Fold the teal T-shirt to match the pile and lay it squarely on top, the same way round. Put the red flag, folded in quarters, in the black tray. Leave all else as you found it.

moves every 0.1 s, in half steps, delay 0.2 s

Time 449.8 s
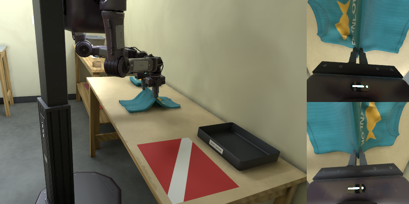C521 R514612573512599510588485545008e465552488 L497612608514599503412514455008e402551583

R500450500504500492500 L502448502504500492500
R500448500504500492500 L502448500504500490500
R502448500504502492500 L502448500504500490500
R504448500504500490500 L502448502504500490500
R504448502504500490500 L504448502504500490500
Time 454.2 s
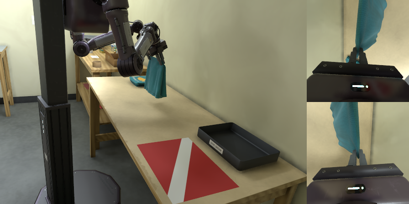C521 R519564582540588525579453539008e478549486 L502564616543588518421547461007e398552588

L498498500 B516550495
B517554495
B518558494
B519560494
B520561494
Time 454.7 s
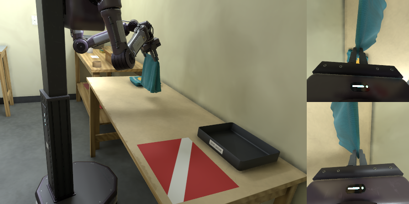C521 R510564607541588524580453538008e469549510 L494564642544588517421547462007e389552613

B520562494
B519560494
R498498498 B518557494
B517554495
B515549495
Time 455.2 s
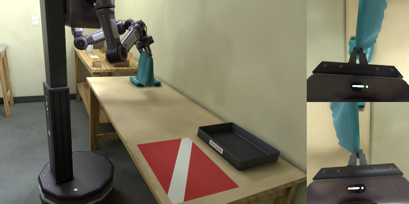C521 R499564642542588523581453536008e454549548 L484564677545588516420547464007e378552654

B513542496
B511535496
B509528497
B507520498
B504511499
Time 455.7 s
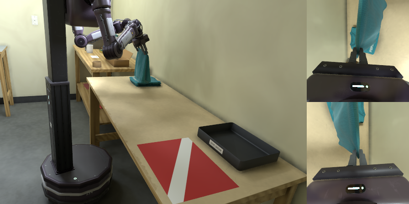C521 R493564663542588522581453535008e446549569 L478564698545588515419547465007e372552676

hold
hold
B500500500
hold
hold
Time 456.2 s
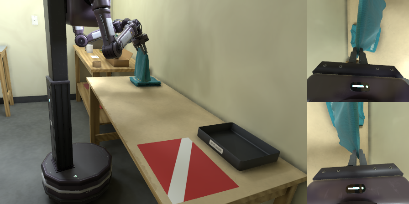C521 R493564664542588522581453534008e446549572 L478564700545588515419547466007e371552679

hold
hold
hold
hold
hold
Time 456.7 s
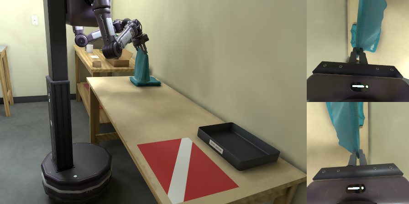C521 R493564665542588522581453534008e446549572 L478564701545588515419547465007e371552679

hold
hold
hold
hold
hold
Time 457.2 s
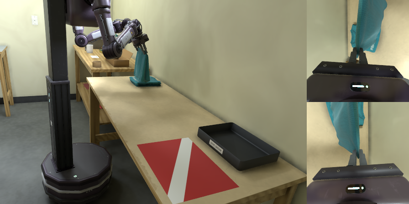C521 R493564665542588522581453534008e446549572 L478564701545588515419547465007e371552679

hold
hold
hold
hold
R500498504 L500498504
R502496510 L500496510
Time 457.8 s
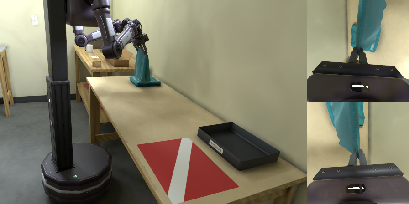C521 R493564665542588522581453534008e446549572 L478564701545588515419547465007e371552679

R504494518 L502494518
R506492526500498500500 L506492524
R509492532 L507492528500498500500
R513492536 L509492534
R515492538500498498500 L513490540500498498500
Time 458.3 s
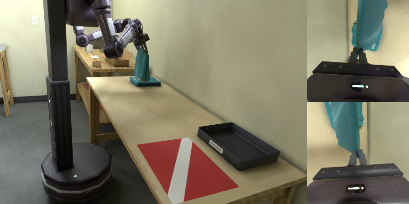C521 R494563669542588522581453535008e447549576 L479563704545588515419547465007e374551678

R517490542 L515490540500498498500
R521490544502498500500 L517490542
R523492544502498500500 L521492544502498500500
R527494545 L525492544
R531494543500498498500 L529494543500498498500
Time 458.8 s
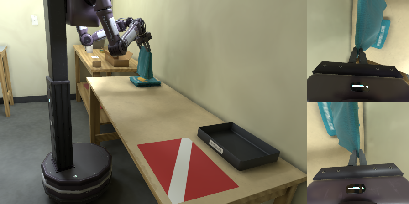C521 R499561681541588523580453536008e451547588 L483561715545588516420547464007e381550679

R535494539 L533494539500496498500
R537496537502498500500 L535496537
R539498535 L537498535
R539498533 L539498533
R541500531 L539500531
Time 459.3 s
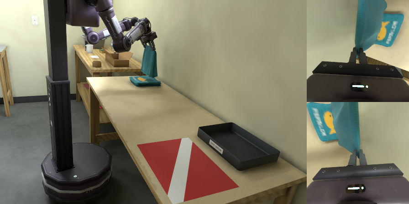C521 R509561693541588524580453537008e456543600 L492561728545588517421548462007e391546685

R541502529 L539502529
R540502527 L538502527
R538502525 L538502525
R534504521 L536502523
R530504519 L532502519
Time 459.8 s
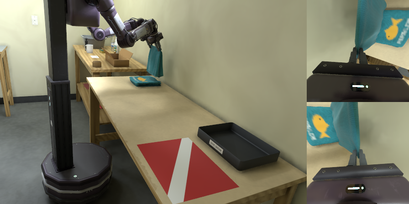C521 R521562702541588524580453537008e461536609 L504562737545588517421548462007e400539693

R528502515 L526502514
R524500512 L522502512
R516500508 L516500508
R510500504 L510500504
L504498502
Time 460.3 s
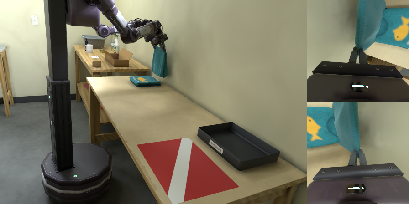C521 R530563708541588524580453537008e465530615 L513563743545588517421548462007e406532698

hold
hold
hold
hold
hold
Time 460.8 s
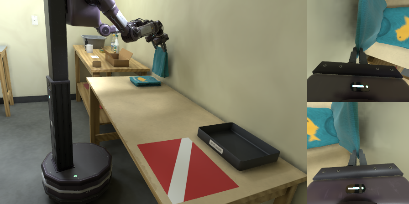C521 R531563709541588524580452537008e465529616 L515563744545588517421548462007e408531699

L498498496
R498498496 L498496496
hold
R498498496
hold
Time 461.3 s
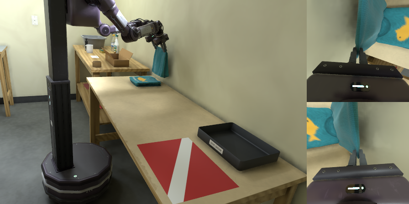C521 R531564709541588524580452537008e465529616 L515563743545588517421548462007e408531699

hold
hold
hold
R498506498 L496506498
R496514498 L496514498
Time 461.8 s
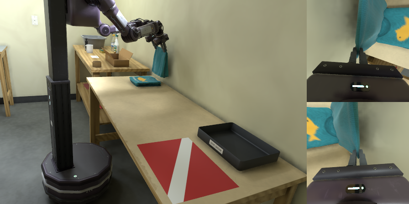C521 R531564709541588524580452537008e465529616 L515563743545588517421548462007e408531699

R496520496500498498500 L496520498
R496520498 L494522498
R494520498 L492524498
R494520498 L494522498
R492524496 L492522498
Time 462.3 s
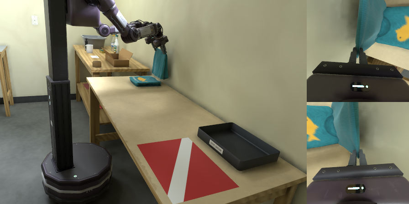C521 R531568709542588524579452538008e465530615 L514568743545588517421548462007e407532699

R490524494 L490522496
R486522492 L486522492
R480522490 L480522490
R474522486 L474522488
R470522483 L468522485
